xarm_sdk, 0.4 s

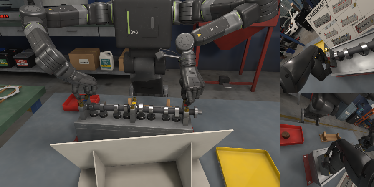R 420 -185 160, 0 -1 -100, -73 68 -1, 2, tips 18 34 106, 19 58 108, 7 43 66, -9 41 58, -21 40 53. L 416 207 160, -1 0 -100, -96 -29 1, 2, tips 18 -34 106, 18 -58 108, 7 -44 65, -9 -40 58, -21 -40 53. Base. Camera 1079 127 582, -86 -13 -50, -13 99 -2
right.set_servo_cartesian([420.0, -185.5, 159.5, -179.6, -0.3, -132.9])
right.set_gripper_position(15)
right.move_thumb(18.1, 33.9, 105.9)
right.move_index(19.0, 57.8, 107.7)
right.move_middle(6.7, 43.5, 65.6)
right.move_ring(-9.4, 40.6, 57.9)
right.move_little(-21.1, 40.1, 52.7)
left.set_servo_cartesian([415.7, 206.5, 159.9, 179.6, 0.3, -73.1])
left.set_gripper_position(18)
left.move_thumb(17.6, -33.8, 106.1)
left.move_index(18.3, -57.6, 107.9)
left.move_middle(6.7, -43.9, 64.9)
left.move_ring(-9.5, -40.3, 57.9)
left.move_little(-21.2, -40.1, 52.7)
base.move(0.0, 0.0, 0.0)

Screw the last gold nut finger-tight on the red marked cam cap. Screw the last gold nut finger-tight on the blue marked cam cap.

right.set_servo_cartesian([421.7, -187.4, 159.8, -180.1, 0.0, -178.3])
right.set_gripper_position(0)
right.move_thumb(18.2, 39.9, 102.8)
right.move_index(19.9, 50.4, 103.6)
right.move_middle(6.7, 43.9, 63.9)
right.move_ring(-10.4, 41.9, 56.7)
right.move_little(-20.9, 40.7, 51.7)
left.set_servo_cartesian([417.1, 205.9, 158.9, 179.6, 0.0, -118.3])
left.set_gripper_position(4)
left.move_thumb(18.6, -40.8, 103.1)
left.move_index(19.5, -49.7, 103.5)
left.move_middle(6.7, -44.4, 63.2)
left.move_ring(-10.0, -41.3, 56.7)
left.move_little(-21.0, -40.6, 51.9)
base.move(0.1, -0.1, 0.0)
